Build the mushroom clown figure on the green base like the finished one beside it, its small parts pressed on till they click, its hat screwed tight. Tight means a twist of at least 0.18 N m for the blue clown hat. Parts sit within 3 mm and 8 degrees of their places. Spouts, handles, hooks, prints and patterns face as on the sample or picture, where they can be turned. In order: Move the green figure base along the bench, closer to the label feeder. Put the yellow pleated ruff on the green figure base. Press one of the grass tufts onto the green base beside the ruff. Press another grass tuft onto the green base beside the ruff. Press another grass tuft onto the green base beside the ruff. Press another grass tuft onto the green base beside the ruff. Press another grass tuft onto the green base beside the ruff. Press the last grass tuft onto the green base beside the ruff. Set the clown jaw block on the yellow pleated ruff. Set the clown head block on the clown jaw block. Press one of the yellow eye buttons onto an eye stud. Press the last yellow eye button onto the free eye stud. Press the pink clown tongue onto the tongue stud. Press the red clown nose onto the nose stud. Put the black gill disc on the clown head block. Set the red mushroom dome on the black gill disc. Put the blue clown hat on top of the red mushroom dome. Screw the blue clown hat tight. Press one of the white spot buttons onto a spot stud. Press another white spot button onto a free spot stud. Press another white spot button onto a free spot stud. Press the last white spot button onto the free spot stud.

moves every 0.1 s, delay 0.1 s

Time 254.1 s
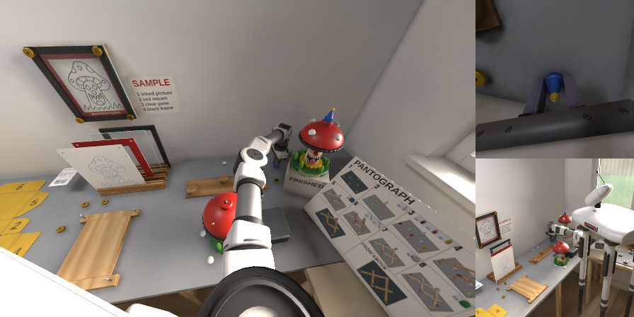C543 R557662410500600500484500599029e509585335 E518543

R493480502
R481470503
R470467500500501500500
R463463492500502500500
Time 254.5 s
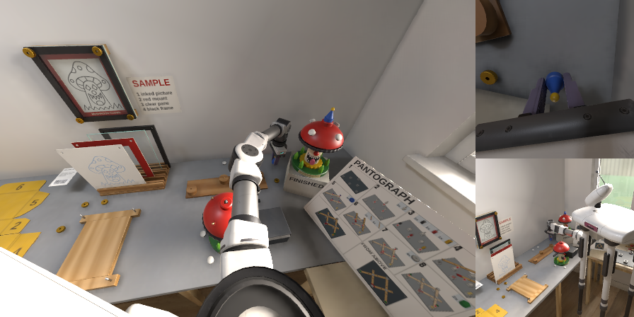C543 R552654411500600500484500599029e506581335 E518543

R464462483499503500500
R466463474499503500500
R468465469
R470466464499502500500
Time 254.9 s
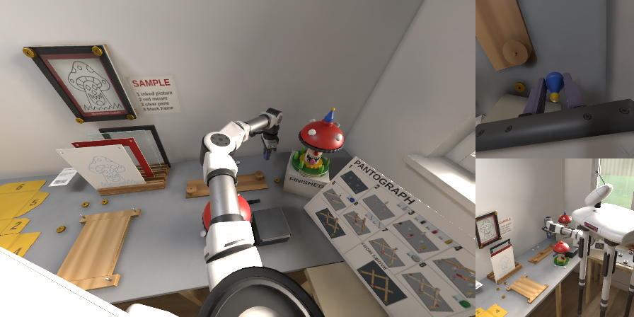C543 R538639404500600501488499599029e486570333 E518543

R472467462499502500500
R474469460499503500500
R475470459
R475471457499502500500
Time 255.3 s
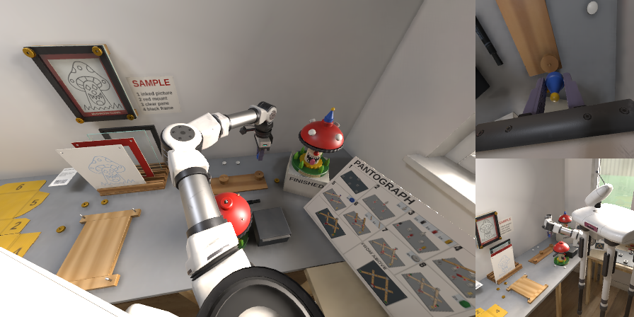C543 R526626389500600501491499600029e466558325 E518543

R476471456499502499500
R476472455499503499500e464482466
R476473455e467483465
R476475454499502500500e467492465
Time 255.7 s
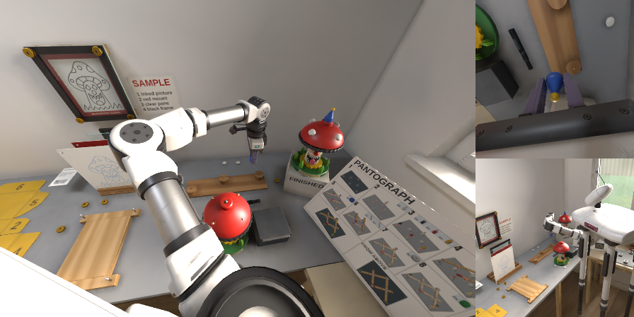C543 R516615371500600501494499600029e451549312 E518543

R477476454499502500500e467500465
R477477453499503500500e469500463
R478477453e472495460
R479478451499502500500
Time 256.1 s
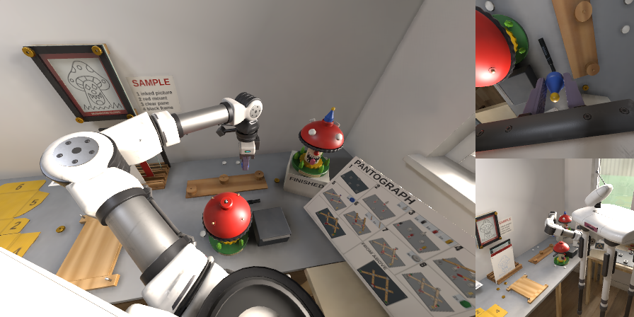C543 R506605353500600501497499600029e438546297 E518543

R480480450499503500500
R483482448
R486485447499503499500
R493491448499503499500e484504461
